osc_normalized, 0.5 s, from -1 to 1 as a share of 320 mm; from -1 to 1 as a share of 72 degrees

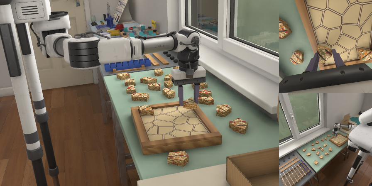R 687 -243 77, 0 0 -100, -100 6 0, 43. Base. Camera 321 -1262 542, 17 92 -37, 98 -21 -7

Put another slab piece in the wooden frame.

[0.000, -0.001, -0.077, -0.007, 0.002, 0.000, 0.26, 0.000, 0.000, 0.000]
